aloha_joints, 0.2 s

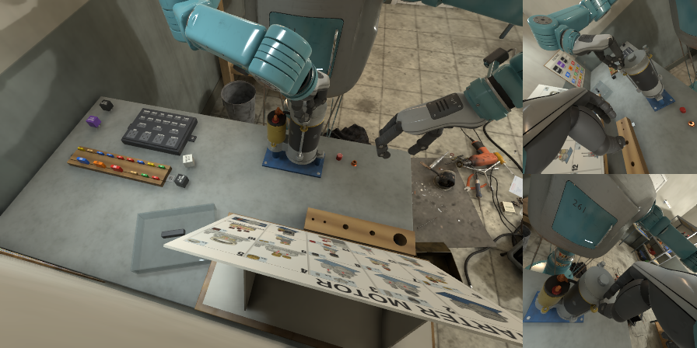R joints 102 -2 -83 57 128 -97 -86, 436 58 254, -2 1 -100, -87 50 2, 2, tips 15 34 124, 16 59 126, 6 43 74. L joints 105 60 -86 95 119 -71 -43, 495 249 262, 0 0 -100, -24 97 0, 36, tips 15 -21 124, 24 -72 125, 6 -72 125. Torso joints 290. Base. Camera 847 83 668, -49 -16 -85, -26 97 -4
[1.828, 1.050, -1.508, 1.654, 2.071, -1.245, -0.756, 0.38, 0.015, -0.021, 0.124, 0.024, -0.072, 0.125, 0.006, -0.072, 0.125, 1.773, -0.026, -1.454, 0.997, 2.229, -1.688, -1.507, 0.02, 0.015, 0.034, 0.124, 0.016, 0.059, 0.126, 0.006, 0.043, 0.074, 0.290, 0.000, 0.000, 0.000]

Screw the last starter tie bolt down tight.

[1.831, 1.050, -1.507, 1.656, 2.071, -1.246, -0.753, 0.38, 0.016, -0.021, 0.124, 0.023, -0.072, 0.125, 0.006, -0.072, 0.125, 1.769, 0.071, -1.454, 1.148, 2.218, -1.535, -1.305, 0.00, 0.015, 0.035, 0.124, 0.016, 0.055, 0.125, 0.006, 0.043, 0.074, 0.289, 0.000, 0.000, 0.000]
